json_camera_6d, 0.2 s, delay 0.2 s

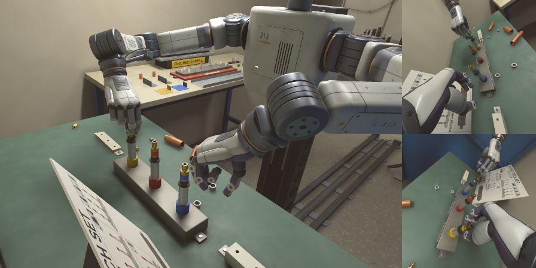R -190 -16 726, -8 87 48, 52 45 -73, 11, tips 14 34 124, 24 60 125, 6 60 125, -10 40 61, -21 40 55. L 30 98 514, -7 88 48, 88 28 -39, 29, tips 15 -25 124, 24 -69 125, 6 -69 125, -10 -41 66, -21 -39 60. Base. Camera 502, 7 -88 -48
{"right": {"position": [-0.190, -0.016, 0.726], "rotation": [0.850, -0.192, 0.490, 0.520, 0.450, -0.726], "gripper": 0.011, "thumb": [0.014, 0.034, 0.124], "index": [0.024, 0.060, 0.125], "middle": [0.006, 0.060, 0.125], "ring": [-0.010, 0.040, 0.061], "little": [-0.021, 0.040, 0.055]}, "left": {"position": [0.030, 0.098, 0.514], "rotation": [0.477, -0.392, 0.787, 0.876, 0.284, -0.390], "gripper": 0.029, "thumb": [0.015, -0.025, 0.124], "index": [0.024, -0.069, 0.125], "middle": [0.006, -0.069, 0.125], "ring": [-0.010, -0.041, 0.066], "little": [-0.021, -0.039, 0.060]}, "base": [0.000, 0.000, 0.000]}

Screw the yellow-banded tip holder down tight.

{"right": {"position": [-0.188, -0.016, 0.726], "rotation": [0.968, 0.177, -0.180, -0.242, 0.455, -0.857], "gripper": 0.000, "thumb": [0.017, 0.046, 0.121], "index": [0.023, 0.053, 0.124], "middle": [0.006, 0.055, 0.123], "ring": [-0.010, 0.041, 0.057], "little": [-0.021, 0.041, 0.052]}, "left": {"position": [0.030, 0.098, 0.514], "rotation": [0.477, -0.392, 0.787, 0.876, 0.284, -0.390], "gripper": 0.029, "thumb": [0.015, -0.024, 0.124], "index": [0.024, -0.069, 0.125], "middle": [0.006, -0.069, 0.125], "ring": [-0.010, -0.040, 0.066], "little": [-0.022, -0.039, 0.059]}, "base": [0.000, 0.000, 0.000]}
